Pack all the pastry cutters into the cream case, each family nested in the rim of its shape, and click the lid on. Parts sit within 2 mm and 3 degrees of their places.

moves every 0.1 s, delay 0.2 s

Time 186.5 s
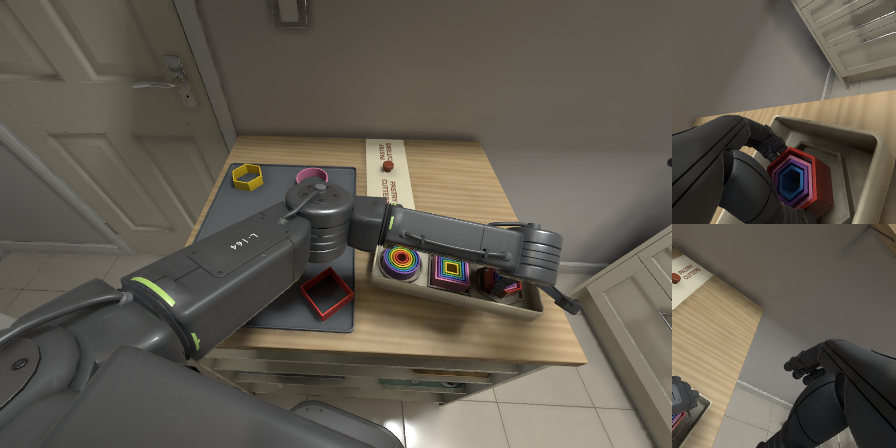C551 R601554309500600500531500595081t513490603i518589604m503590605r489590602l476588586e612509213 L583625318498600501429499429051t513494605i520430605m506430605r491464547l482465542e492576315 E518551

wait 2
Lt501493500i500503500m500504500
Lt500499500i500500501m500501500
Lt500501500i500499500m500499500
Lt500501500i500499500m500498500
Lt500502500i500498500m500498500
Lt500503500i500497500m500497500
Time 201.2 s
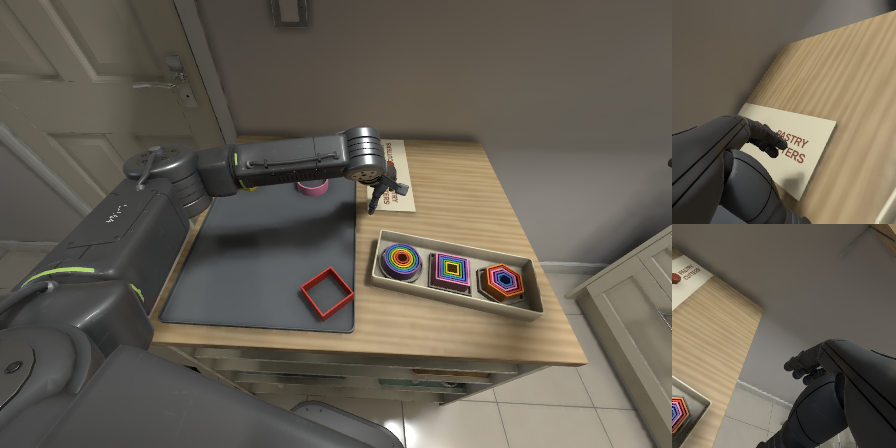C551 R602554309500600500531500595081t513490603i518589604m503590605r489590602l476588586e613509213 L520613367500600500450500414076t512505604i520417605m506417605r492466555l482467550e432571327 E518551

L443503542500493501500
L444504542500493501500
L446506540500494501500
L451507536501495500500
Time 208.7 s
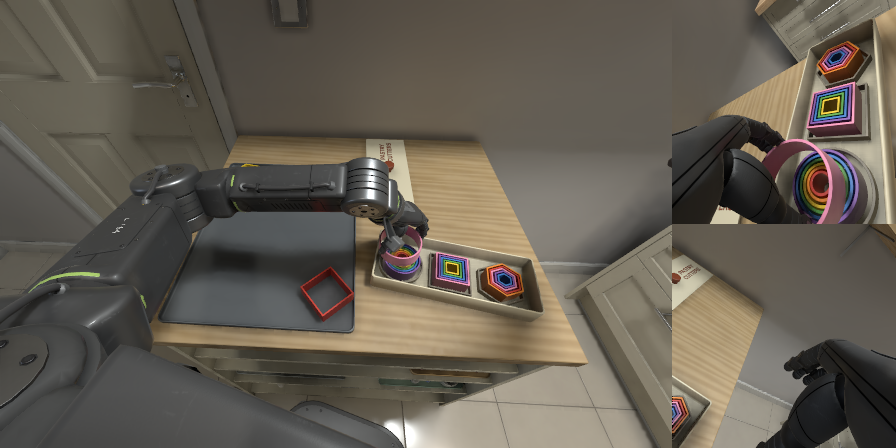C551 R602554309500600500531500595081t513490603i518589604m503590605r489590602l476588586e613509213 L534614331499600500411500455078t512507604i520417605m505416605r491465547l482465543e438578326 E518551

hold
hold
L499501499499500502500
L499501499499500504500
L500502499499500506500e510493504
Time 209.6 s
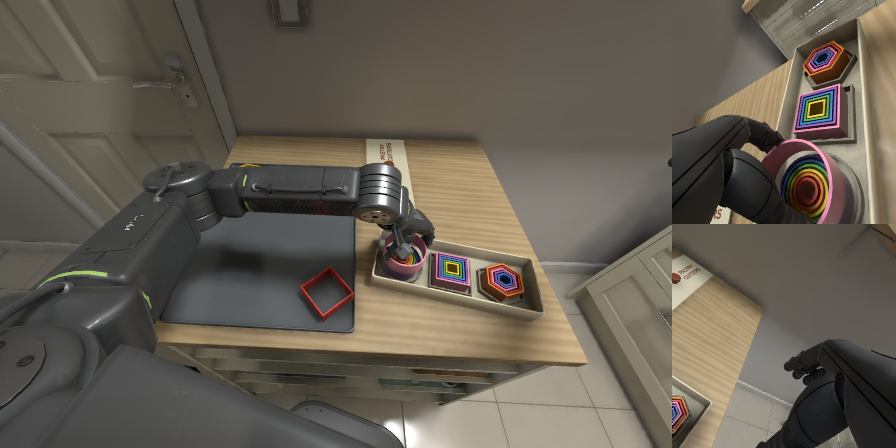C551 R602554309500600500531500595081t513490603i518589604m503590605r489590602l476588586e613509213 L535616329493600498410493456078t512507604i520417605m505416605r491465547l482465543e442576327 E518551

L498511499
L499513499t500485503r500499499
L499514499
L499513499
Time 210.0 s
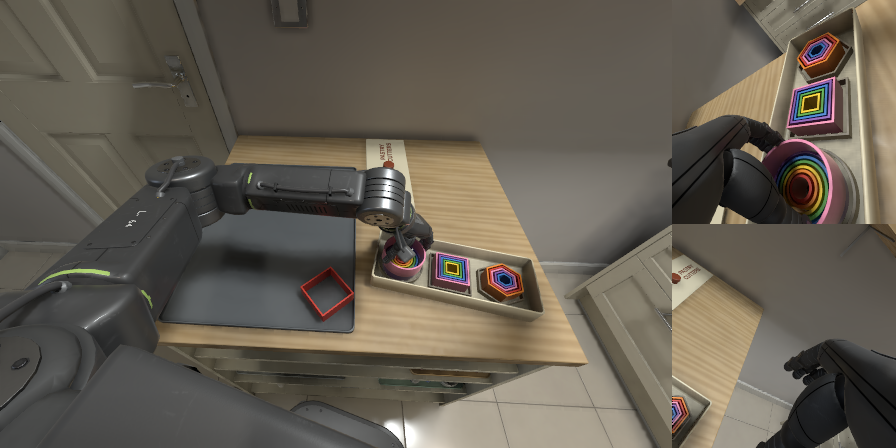C551 R602554309500600500531500595081t513490603i518589604m503590605r489590602l476588586e613509213 L535620329491600498410491456078t512507604i520417605m505416605r491465547l482465543e442576328 E518551

L499513499
L499510499
L499507499
hold
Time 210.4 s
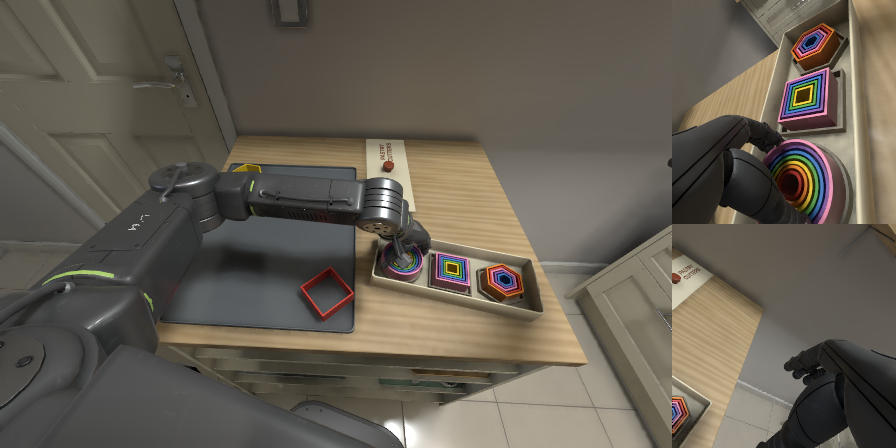C551 R602554309500600500531500595081t513490603i518589604m503590605r489590602l476588586e613509213 L535624329491600498410491456078t512507604i520417605m505416605r491464547l482465543e442578327 E518551

hold
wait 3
Lt499505498i501494498m500494499l501500500
hold
Li501494498m501494499
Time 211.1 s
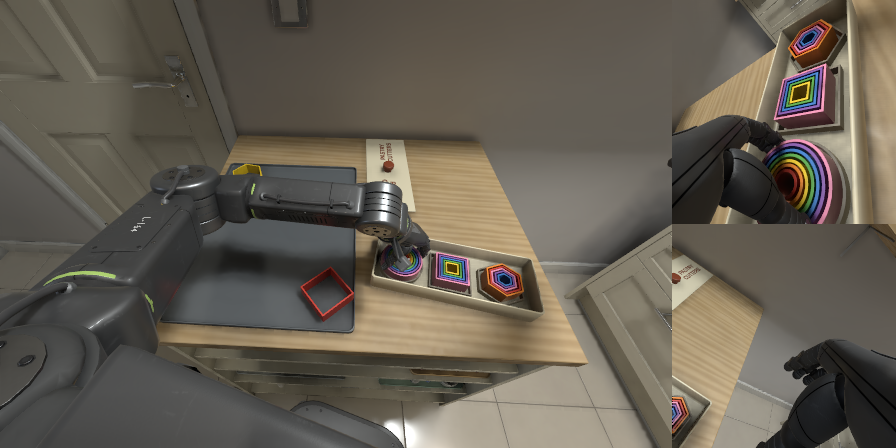C551 R602554309500600500531500595081t513490603i518589604m503590605r489590602l476588586e613509213 L535625329491600498410491456078t511507604i520417605m505416605r491464547l482465543e442578327 E518551

Li500496499m500494499
Lt500501500i498500500m499495499
Li497502501
Lm499498500
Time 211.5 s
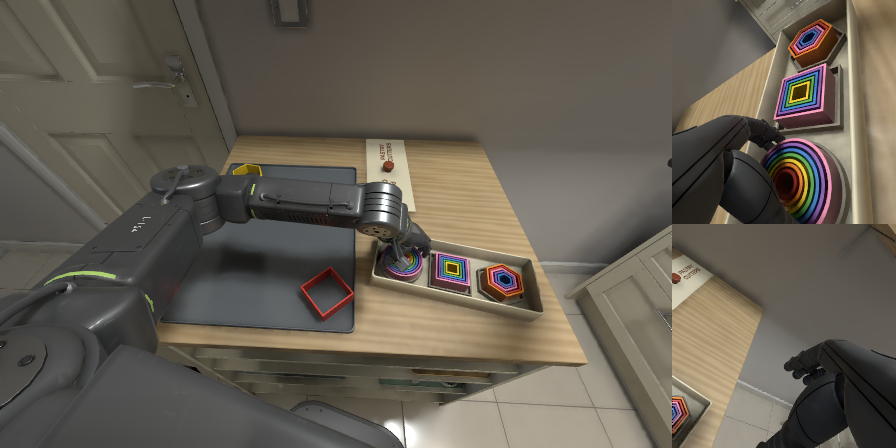C551 R602554309500600500531500595081t513490603i518589604m503590605r489590602l476588586e613509213 L535625329491600498410491456081t510512602i521410602m505407604r491464547l482465543e442579327 E518551

Li499502501
hold
Li499500500m499499500
hold
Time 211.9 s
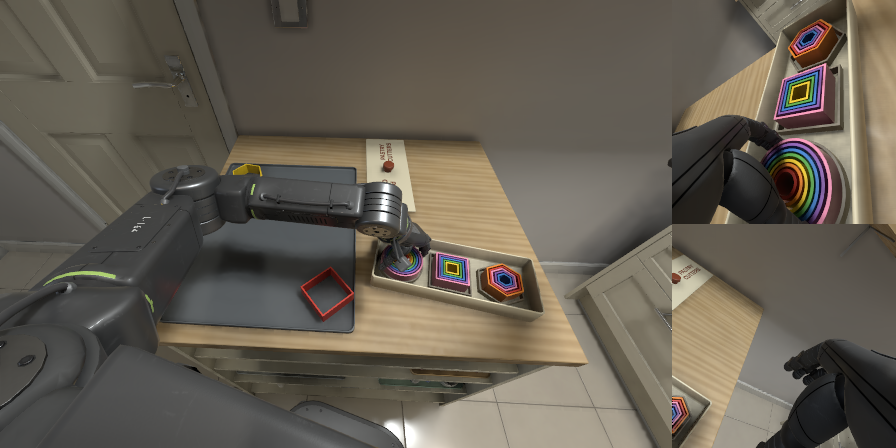C551 R602554309500600500531500595081t513490603i518589604m503590605r489590602l476588586e613509213 L535625329491600498410491456081t511512603i518412604m504403604r491464547l482465543e442579327 E518551

Li500499500m500499500
Lm500499500
Lm500499500
L499496499i500499500m500499500
L499490499m500499500
L499484499i500499500
L499480500i500498499
L499481500
hold
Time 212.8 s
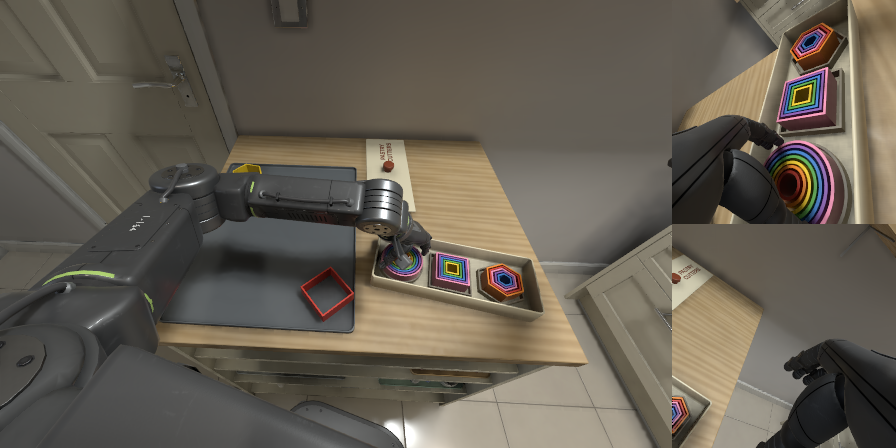C551 R602554309500600500531500595081t513490603i518589604m503590605r489590602l476588586e613509213 L535622329491600498410491456081t511512603i518410603m503402604r491464547l482465543e442577327 E518551

Li500500501
Li500501501
Li500499500
L499499499i500495498
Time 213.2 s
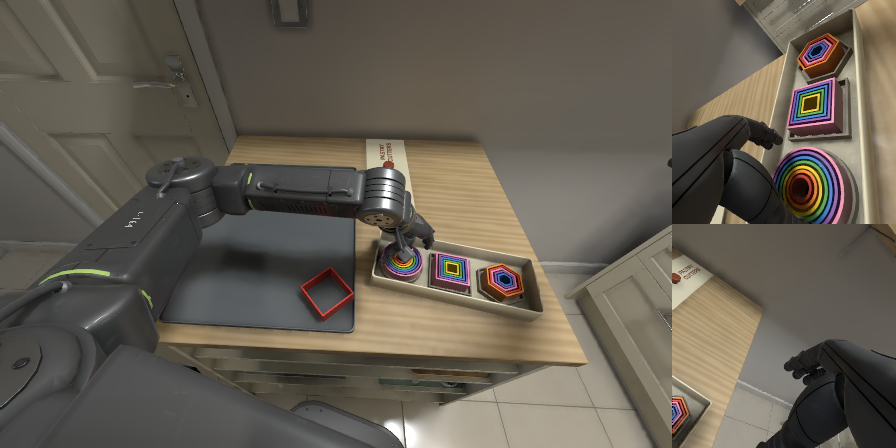C551 R602554309500600500531500595081t513490603i518589604m503590605r489590602l476588586e613509213 L535618329491600498410491456081t511512603i518408603m503402604r491464547l482465543e442575328 E518551

L498498500t502496502i502504502m502511502r500502509l500502507
L492494504500498500500t502494502i501509503
L484490510500496500500t502497501i501506502m501508501
L472488519500493499500m500503500r500500502
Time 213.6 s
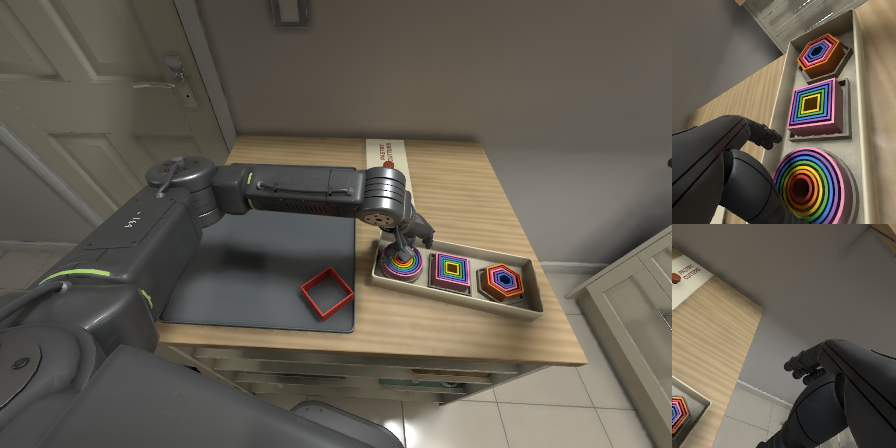C551 R602554309500600500531500595081t513490603i518589604m503590605r489590602l476588586e613509213 L535618329491600498410491456081t511510603i519409604m505408605r492466551l482466546e442575328 E518551

L461488527500490499500i500499500
L451490534501487499500
L445492538501486499500
L442494540501485499500
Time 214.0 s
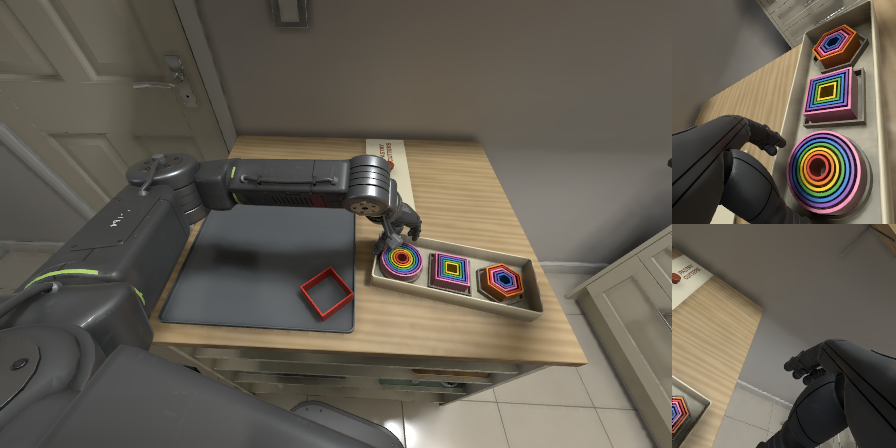C551 R602554309500600500531500595081t513490603i518589604m503590605r489590602l476588586e613509213 L526614336492600497414492449081t513508604i520413605m505413605r492466555l482467550e431573326 E518551

L442495540501485499500
L442496540501485499500
L442498540501485499500
L442499540501485499500
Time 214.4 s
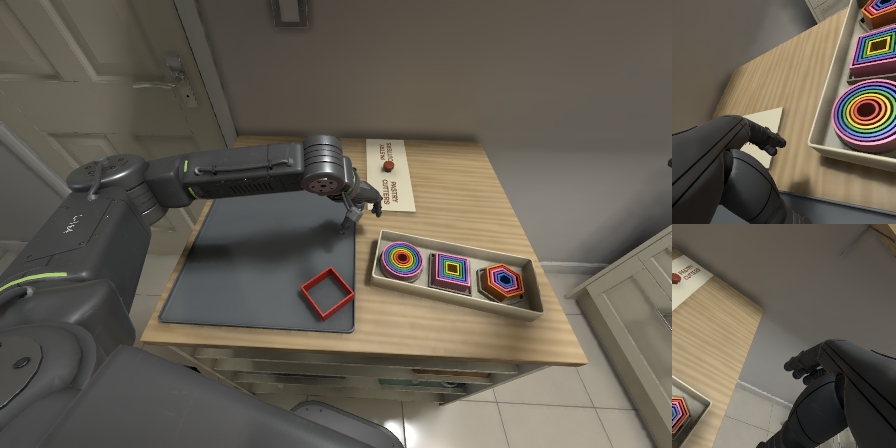C551 R602554309500600500531500595081t513490603i518589604m503590605r489590602l476588586e613509213 L507613349494600497424494435081t513508604i520413605m505413605r492466555l482467550e416571321 E518551

L442499541501485499500
L442499540501485499500
L442500540501485499500
L442501540502485499500
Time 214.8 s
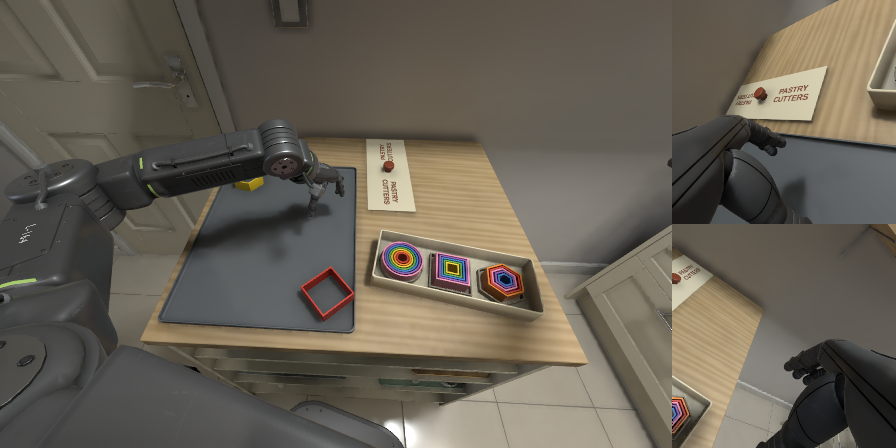C551 R602554309500600500531500595081t513490603i518589604m503590605r489590602l476588586e613509213 L489612363496600497436495423081t513508604i520413605m505413605r492466555l482467550e405568314 E518551

L442502540502485499500
L442503540502485500500
L443503540501485500500
L443504540501485500500
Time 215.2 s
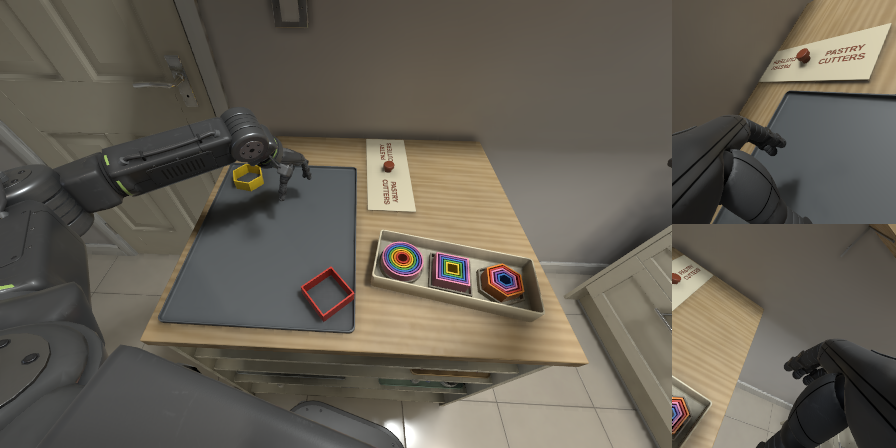C551 R602554309500600500531500595081t513490603i518589604m503590605r489590602l476588586e613509213 L470613376498600498450497414081t513508604i520413605m505413605r492466555l482467550e399567310 E518551

L443505539502485499500
L446506537502485499500
L450508534502487500500
L460510527502489500500
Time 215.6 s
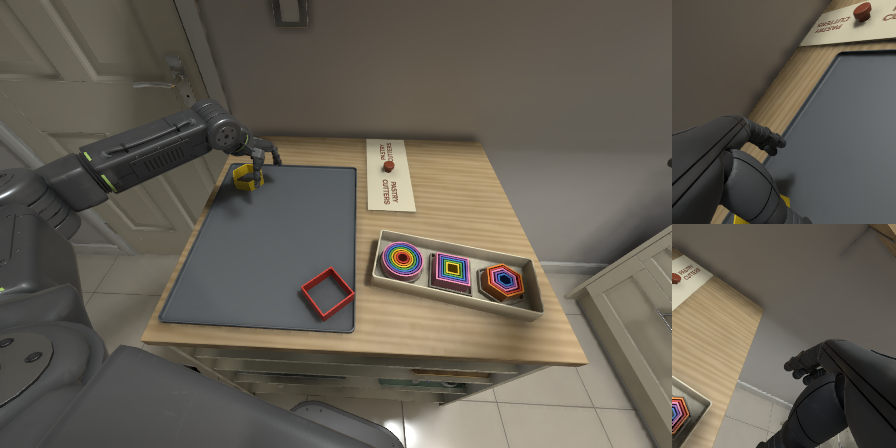C551 R602554309500600500531500595081t513490603i518589604m503590605r489590602l476588586e613509213 L451614389500600498465498406081t513508604i520413605m505413605r492466555l482467550e398567308 E518551

L471511520501492500500
L483508511
hold
L498501501501499501500
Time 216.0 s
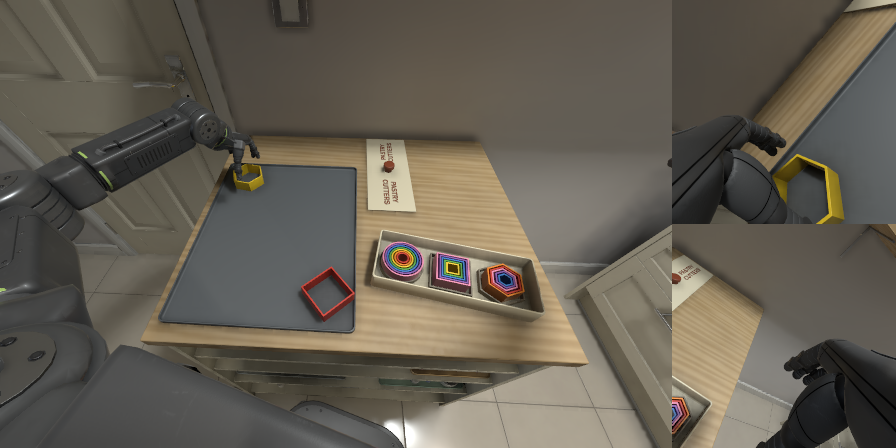C551 R602554309500600500531500595081t513490603i518589604m503590605r489590602l476588586e613509213 L438618398500600499476499403081t513508604i520413605m505413605r492466555l482467550e399568309 E518551

hold
hold
hold
L501502499t500503499i500498499m500497500
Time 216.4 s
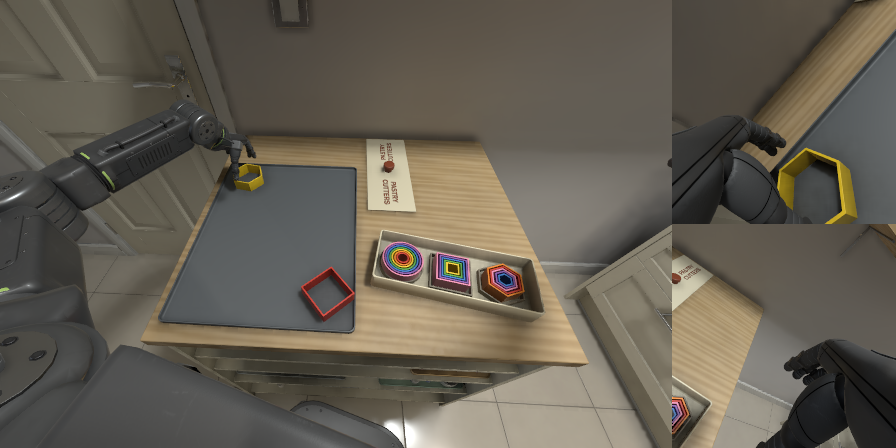C551 R602554309500600500531500595081t513490603i518589604m503590605r489590602l476588586e613509213 L437619399500600500478500403081t513508604i520413605m505413605r492466555l482467550e399568309 E518551

L501506499500501500500
L500509500
L500512500
L500513500
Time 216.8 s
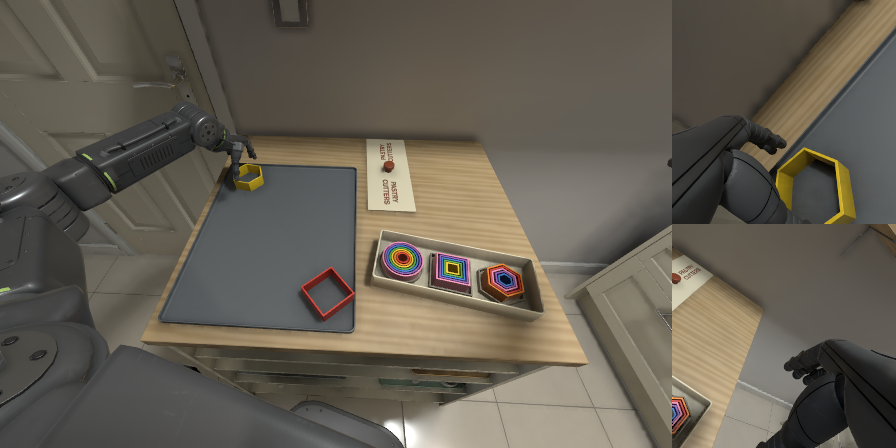C551 R602554309500600500531500595081t513490603i518589604m503590605r489590602l476588586e613509213 L437620399500600500477500403081t513511603i519415605m505411605r492466555l482467550e400569309 E518551

L500515499
L500513499
L500510499
L500506499
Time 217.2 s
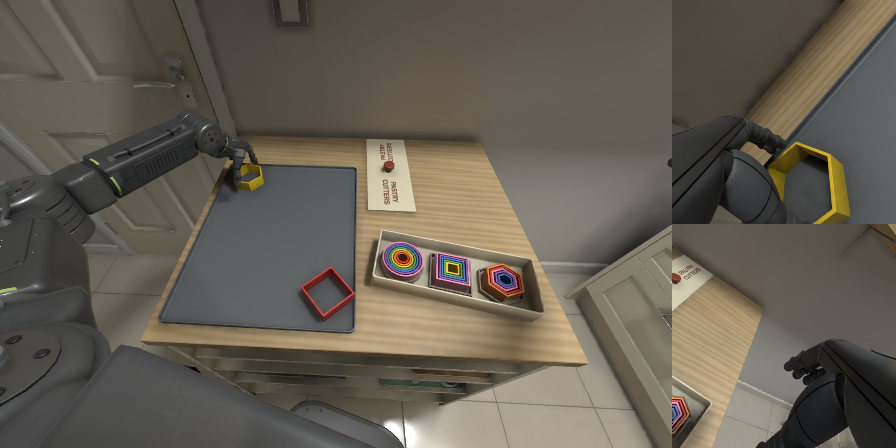C551 R602554309500600500531500595081t513490603i518589604m503590605r489590602l476588586e613509213 L437625400500600500477500403081t513511603i519415606m505410605r492466555l482467550e400571310 E518551

hold
hold
Li501496499
Li501495498
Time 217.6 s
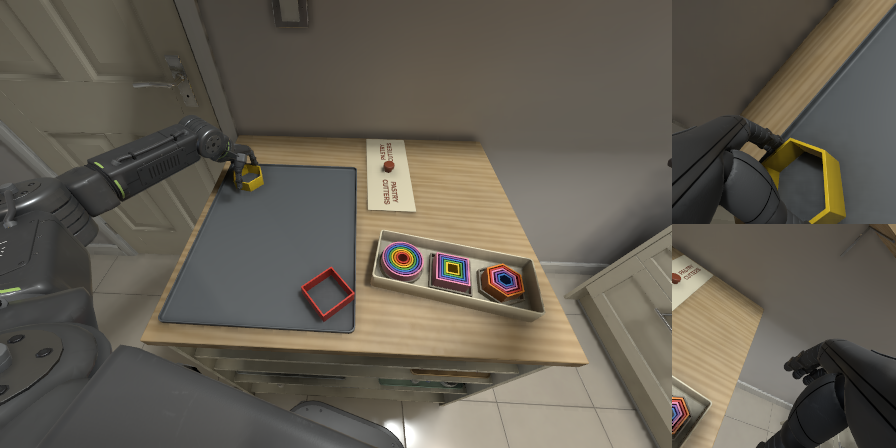C551 R602554309500600500531500595081t513490603i518589604m503590605r489590602l476588586e613509213 L437627400500600500477500403081t513511603i519414605m505410605r492466555l482467550e401571310 E518551

hold
Li500498499
hold
hold
Li500497499
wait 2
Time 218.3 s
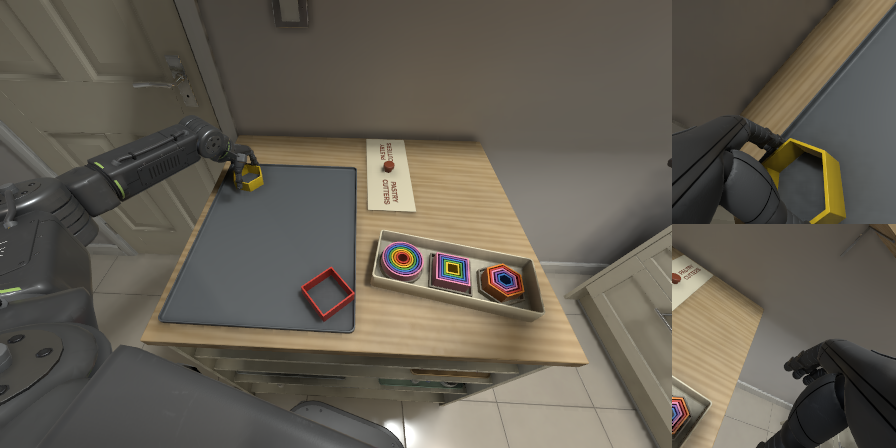C551 R602554309500600500531500595081t513490603i518589604m503590605r489590602l476588586e613509213 L437627400500600500477500403081t513511603i520414605m505410605r492466555l482467550e401571310 E518551

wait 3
Lt500494502i500502501m500502500
Lt500490502i500505501m500505500
Lm500505500
Li500504500m500505500
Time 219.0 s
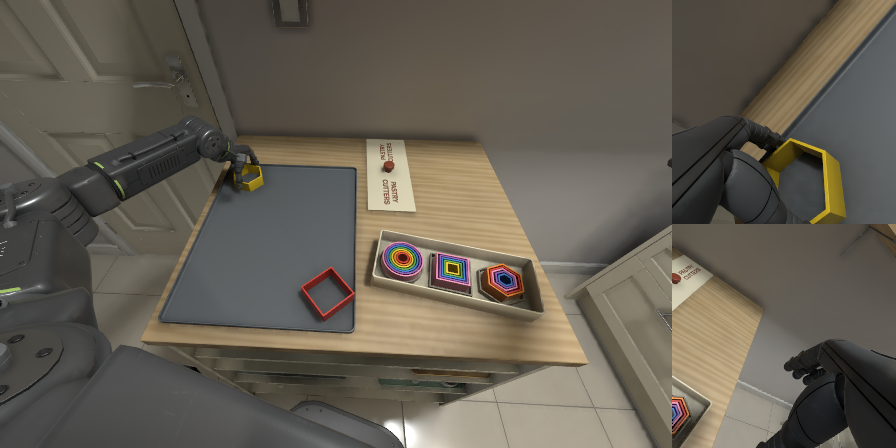C551 R602554309500600500531500595081t513490603i518589604m503590605r489590602l476588586e613509213 L437627400500600500477500403081t513508604i520413605m505412605r492466555l482467550e401571310 E518551

Lt500502500i500499500m500505500
Lm500505500
Lt500495500i500503500m500501500
Lt500486501i500507501m500501500r500500498l500500499
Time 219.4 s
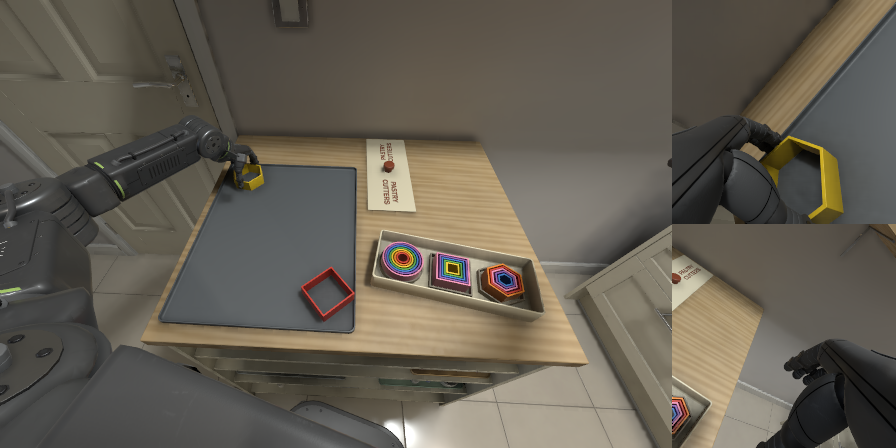C551 R602554309500600500531500595081t513490603i518589604m503590605r489590602l476588586e613509213 L437627400500600500477500403077t513505605i520415605m505417605r492466555l482467550e401571310 E518551

Lt500482501i500508501m500505500l500500498
L500490499t500486501m500507500r500500497
L501480498t500487501i499509501m500508500l501500498
L509470493500501500500r500500498l501499498
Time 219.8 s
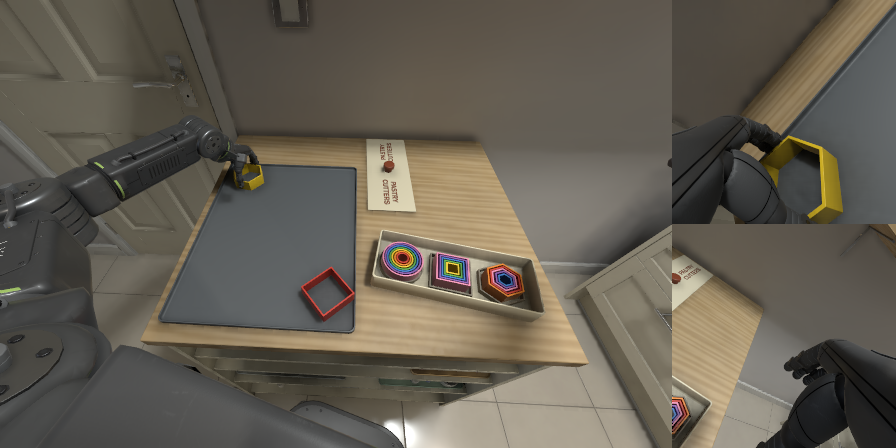C551 R602554309500600500531500595081t513490603i518589604m503590605r489590602l476588586e613509213 L437627400500600500477500403071t513501605i520417605m505417605r492466554l482467548e401571310 E518551

L521466486500503500500r500500498
L537470478500504500500
L551477471500506500500t501486501i500506501r500500498l500500498
L560486466500506500500
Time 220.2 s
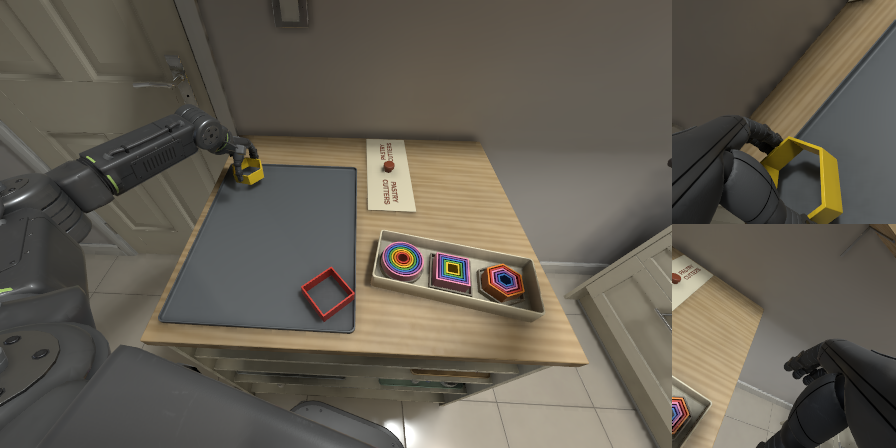C551 R602554309500600500531500595081t513490603i518589604m503590605r489590602l476588586e613509213 L441618397500600500475500403071t513501605i520418605m505418605r492466551l482466546e399568309 E518551

L564490463500507499500
L564493462500507499500r500499498l500500498
L564494462499507499500
L565495462499507500500
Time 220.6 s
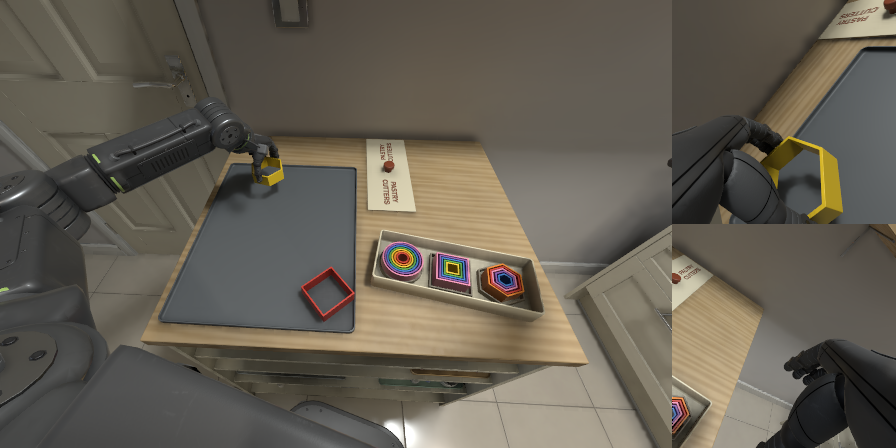C551 R602554309500600500531500595081t513490603i518589604m503590605r489590602l476588586e613509213 L460613387500600501469500405071t513501605i520418605m505418605r492466549l482466544e401569310 E518551

L565496462499507500500
L564496462500507500500r500499499l500499500
L564497462500507500500
L564497463500507500500
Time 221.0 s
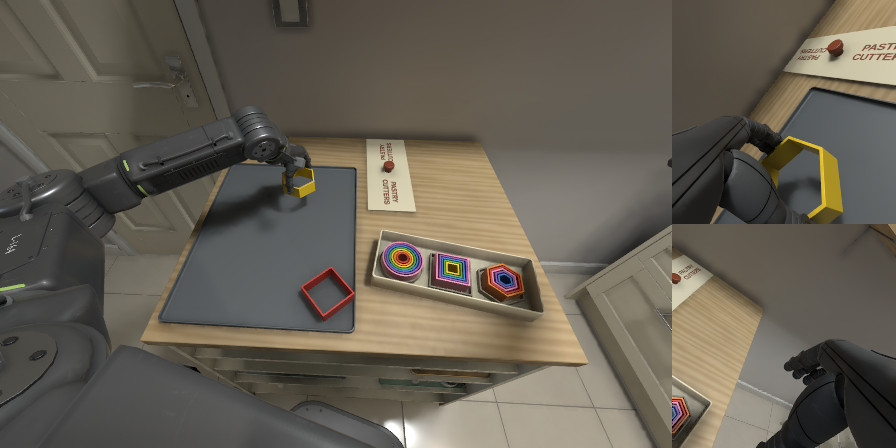C551 R602554309500600500531500595081t513490603i518589604m503590605r489590602l476588586e613509213 L481612375500600500461500408071t513501605i520418605m505418605r492465548l482466543e408573316 E518551

L565498463500507499500
L564498463500507499500
L564498462500507499500
L564498462500507500500
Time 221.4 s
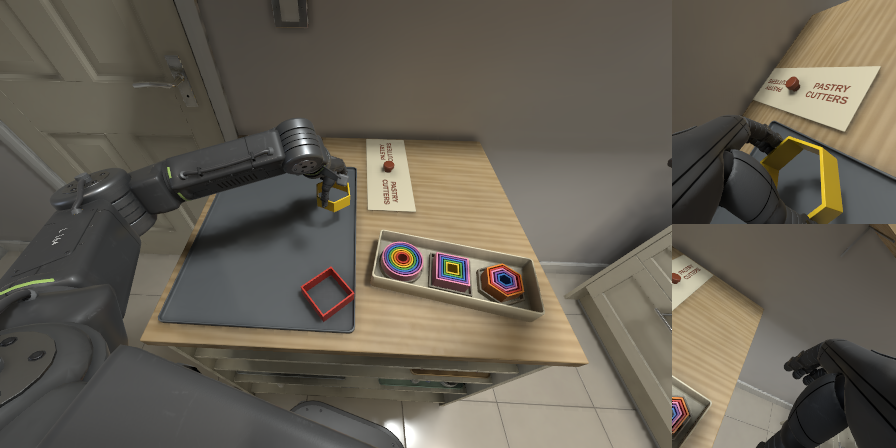C551 R602554309500600500531500595081t513490603i518589604m503590605r489590602l476588586e613509213 L503611363500600500454500411071t513501605i520418605m505418605r492464547l482465543e421577321 E518551

L564499462500507500500
L564499463500507500500
L564500463500507500500
L563500463500507499500
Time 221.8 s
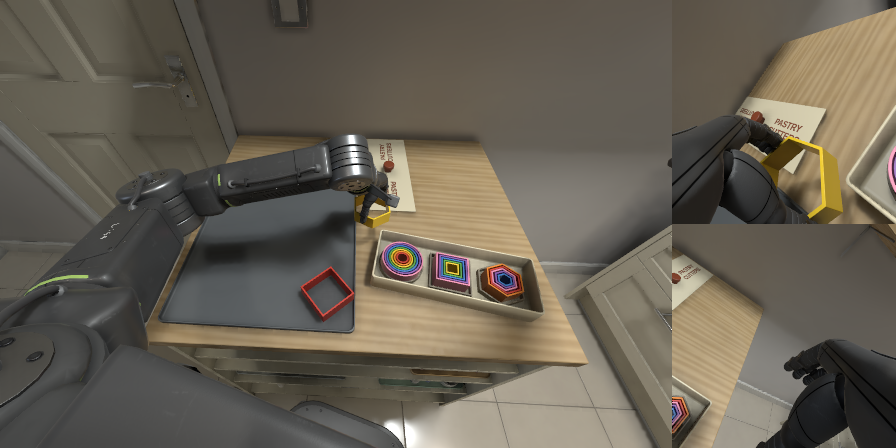C551 R602554309500600500531500595081t513490603i518589604m503590605r489590602l476588586e613509213 L524611351500600500447500415071t513501605i520418605m505418605r492464547l482465543e439579326 E518551

L563501462500507499500
L563501462500507499500
L563501463500507499500
L563502463500506499500
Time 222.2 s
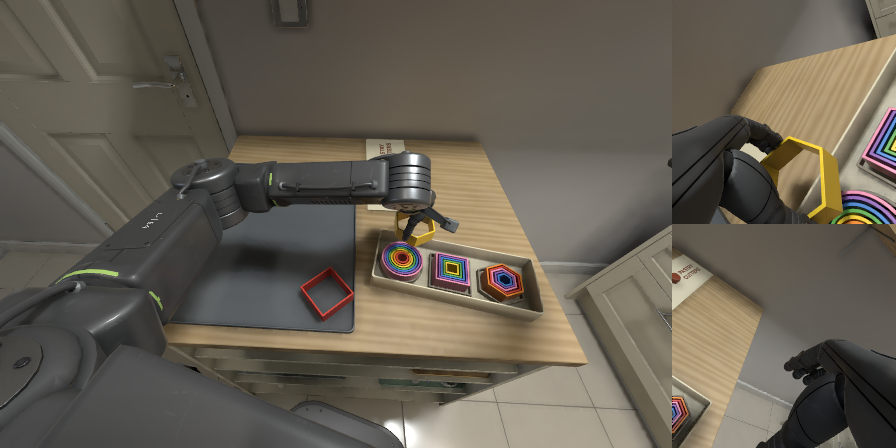C551 R602554309500600500531500595081t513490603i518589604m503590605r489590602l476588586e613509213 L545611339499600500441500419071t513501605i520418605m505418605r492464547l482465543e458576328 E518551

L563502463500507499500
L560504464500506500500
L556505466500506500500
L547506472500505499500
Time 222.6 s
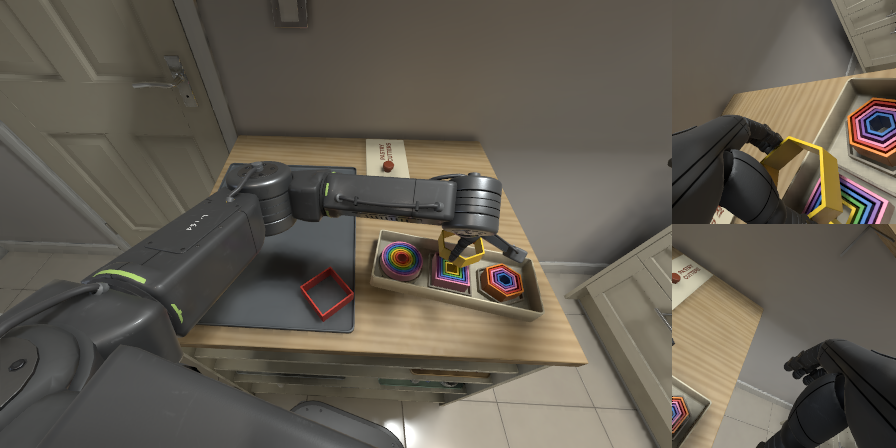C551 R602554309500600500531500595081t513490603i518589604m503590605r489590602l476588586e613509213 L566612327500600500435500424071t513501605i520418605m505418605r492464547l482465543e479576322 E518551

L536507478500504499500
L522506486
hold
hold
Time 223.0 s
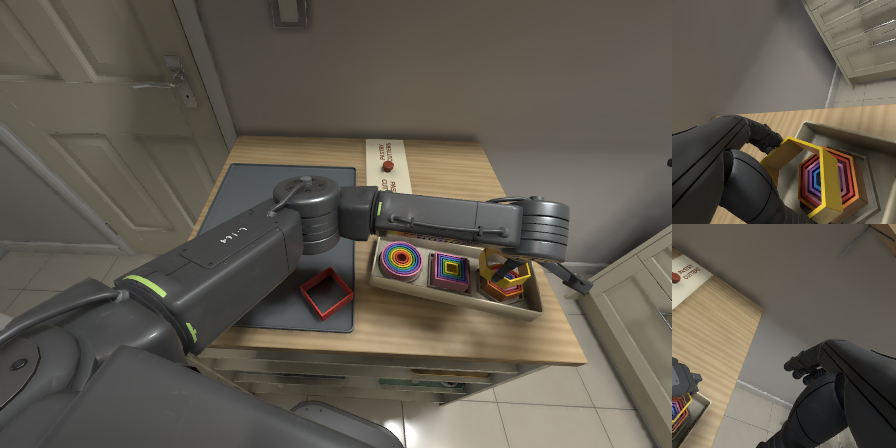C550 R603551306500600500532500595081t513490603i518589604m503590605r489590602l476588586e613505210 L583610316499600500430499428071t513501605i520418605m505418605r492464547l482465543e493572314 E518551

hold
hold
L498502499501500500500e501496501
L498505499502500501500e502494501
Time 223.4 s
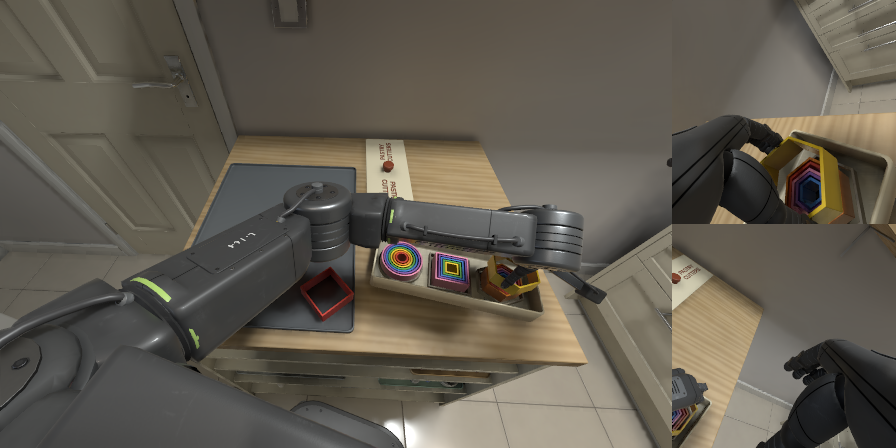C551 R601554309500600500531500595081t513490603i518589604m503590605r489590602l476588586e612509213 L584615318500600500431500428071t513501605i520418605m505418605r492464547l482465543e492576315 E518551

L498507499e502493501
L498508499501499501500t502486501i499507501r499499500e502495500
L498508499e502496500
L498510499e503496500
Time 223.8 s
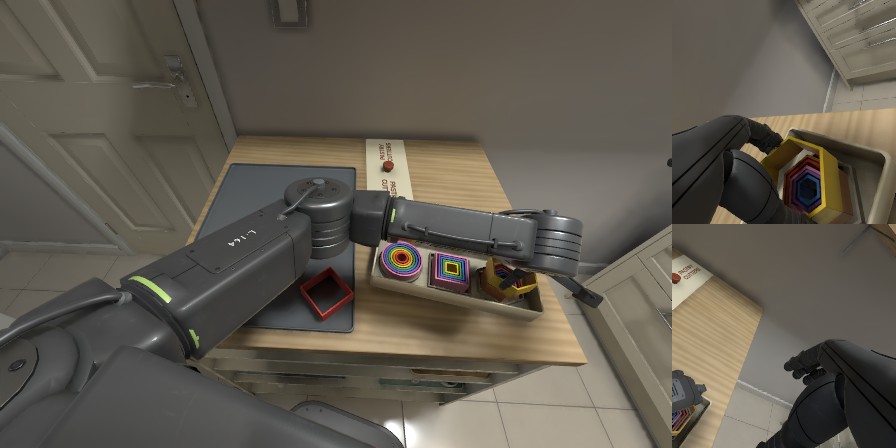C551 R601554309500600500531500595081t513490603i518589604m503590605r489590602l476588586e612509213 L583617318498600501431500428071t513501605i520418605m505418605r492464547l482465543e492575315 E518551

L498510497e501495501
L497510496e500496501
L498510496e500498500
L498509498t500486501i500507501e500502499
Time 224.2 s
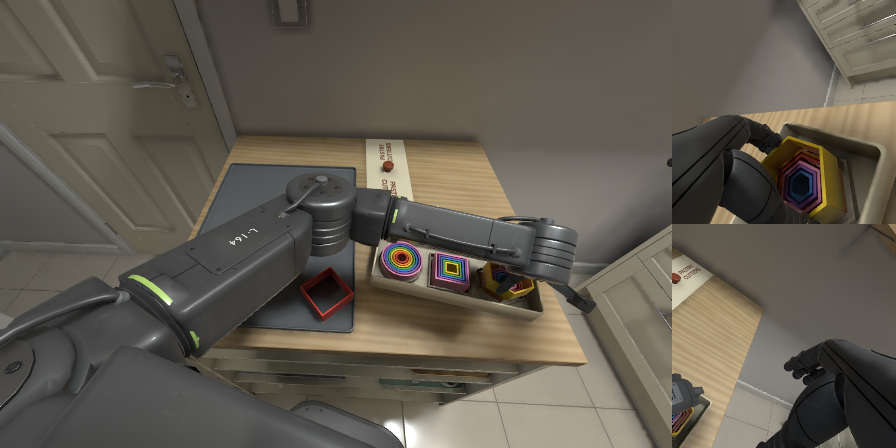C551 R601554309500600500531500595081t513490603i518589604m503590605r489590602l476588586e612509213 L583621317498600502431500427071t514501605i519418605m505418605r491464547l482465543e493573316 E518551

L498510499
L499510499
L499509499
L499508499
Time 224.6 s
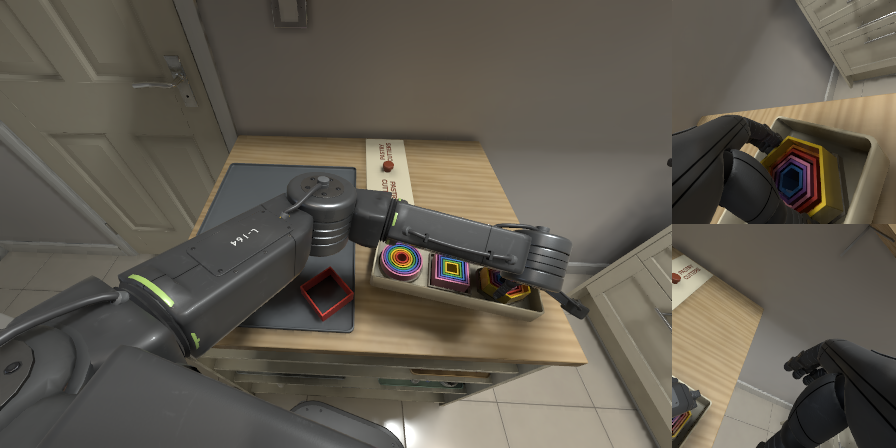C551 R601554309500600500531500595081t513490603i518589604m503590605r489590602l476588586e612509213 L583624317498600502431500427071t514501605i520418605m505418605r491464547l482465543e493574315 E518551

hold
hold
hold
L498499499
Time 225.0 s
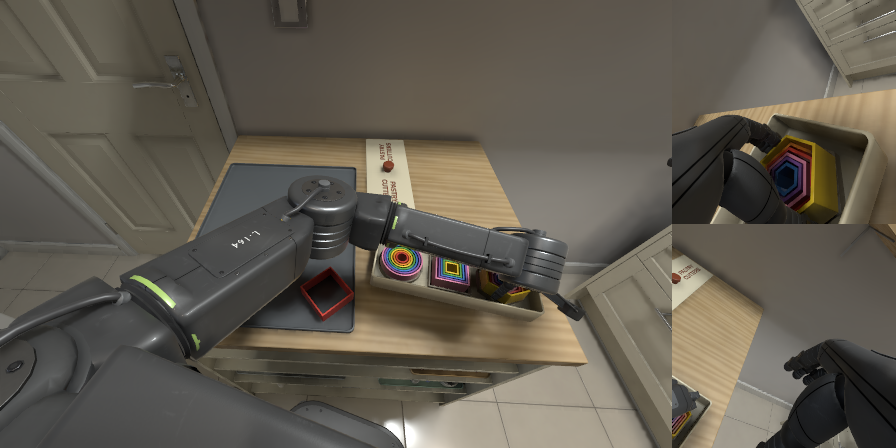C551 R601554309500600500531500595081t513490603i518589604m503590605r489590602l476588586e613509213 L583625317498600502431500427072t513502605i520417605m505418605r491464547l482465543e493575315 E518551

L498495499t500486501
L498491499
L499488499
L499486499
L499486499
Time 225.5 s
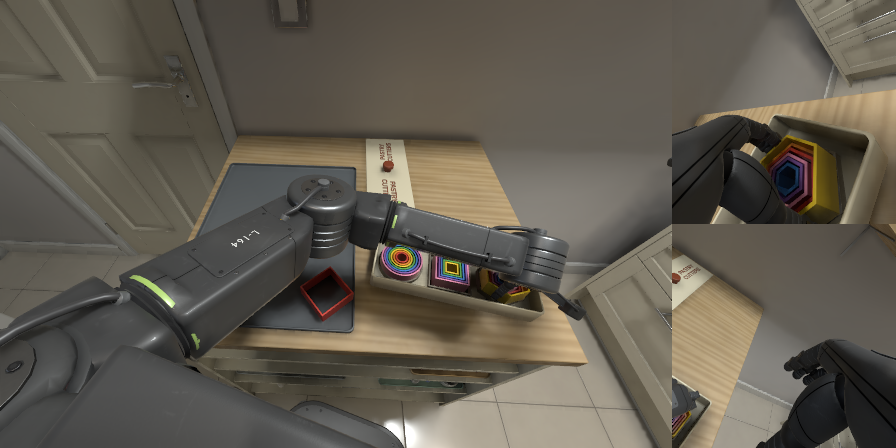C551 R601554309500600500531500595081t513490603i518589604m503590605r489590602l476588586e612509213 L583624317498600502431500427072t513502605i520417605m505418605r491464547l482465543e493574315 E518551

L499486499e501489502
L499487500e501485503
L499487500e501484503
L498487499e501484503
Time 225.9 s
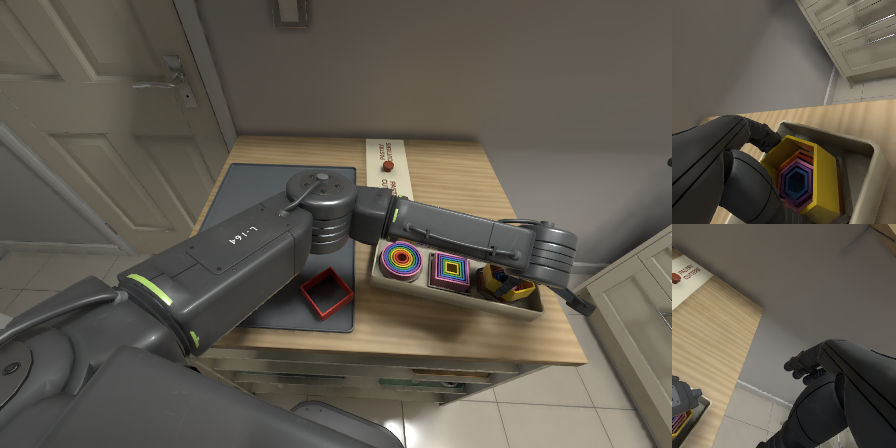C551 R601554309500600500531500595081t513490603i518589604m503590605r489590602l476588586e612509213 L583619317498600502431500427072t513502605i520417605m505418605r491464547l482465543e493571316 E518551

L498486499
L498487499
L499491499
hold
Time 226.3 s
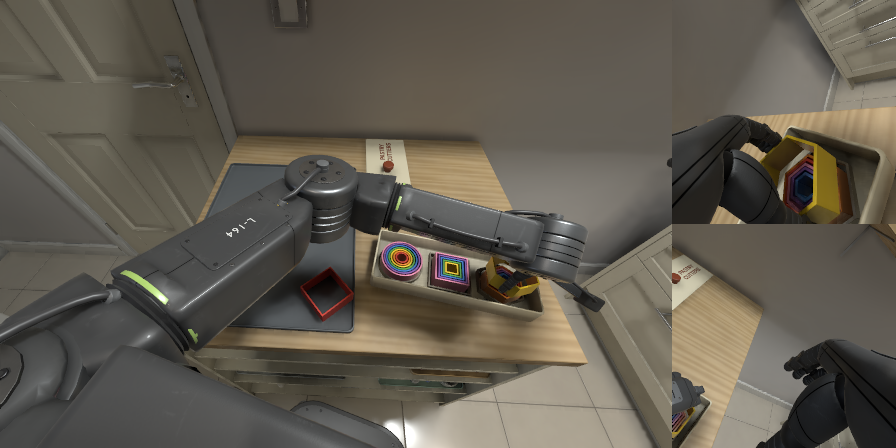C551 R601555309500600500531500595081t513490603i518589604m503590605r489590602l476588586e612509213 L583616316498600502431500427072t513502605i520417605m505418605r491464547l482465543e493566317 E518551

L499497500
hold
hold
hold
